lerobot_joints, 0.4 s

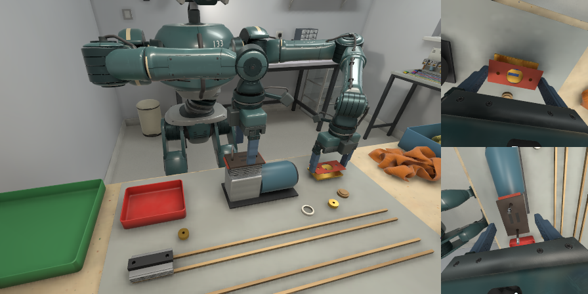R joints 99 4 -91 79 -80 91 -15, 452 56 975, -1 1 -100, 100 0 -1, 82. L joints 105 65 -121 104 92 -72 37, 435 353 850, 0 1 -100, -1 100 1, 103. Torso joints 348. Base. Camera 869 -106 1279, -81 19 -56, 23 97 0
{"right_j1.pos": 99.2, "right_j2.pos": 3.9, "right_j3.pos": -91.0, "right_j4.pos": 78.6, "right_j5.pos": -80.2, "right_j6.pos": 91.0, "right_j7.pos": -15.3, "right_grip.pos": 74, "left_j1.pos": 105.5, "left_j2.pos": 65.1, "left_j3.pos": -121.5, "left_j4.pos": 103.5, "left_j5.pos": 91.9, "left_j6.pos": -72.1, "left_j7.pos": 36.7, "left_grip.pos": 94, "t1.pos": 347.9, "forward.pos": 0.0, "left.pos": 0.0, "turn_left.pos": 0.0}

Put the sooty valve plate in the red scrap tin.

{"right_j1.pos": 96.8, "right_j2.pos": 4.1, "right_j3.pos": -92.6, "right_j4.pos": 79.4, "right_j5.pos": -82.2, "right_j6.pos": 88.6, "right_j7.pos": -14.9, "right_grip.pos": 42, "left_j1.pos": 103.1, "left_j2.pos": 64.7, "left_j3.pos": -121.8, "left_j4.pos": 103.0, "left_j5.pos": 90.7, "left_j6.pos": -69.7, "left_j7.pos": 37.0, "left_grip.pos": 89, "t1.pos": 348.0, "forward.pos": -0.1, "left.pos": 0.0, "turn_left.pos": 0.0}
